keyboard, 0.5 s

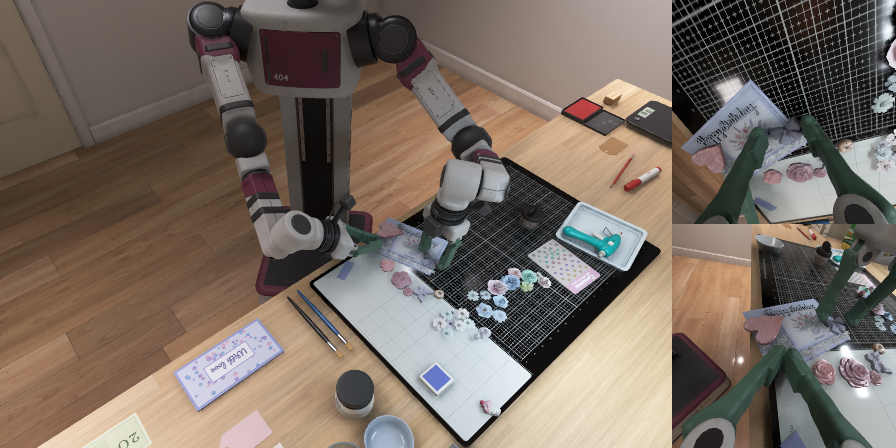R 82 797 692, 79 53 32, 38 -1 -93, 0. L 210 790 657, -6 100 0, 57 3 -82, 43. Camera 822, 0 73 68, 100 0 0

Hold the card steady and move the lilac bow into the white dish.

R> a1 r2 w1 L> d1 f8 s1 l1 z4
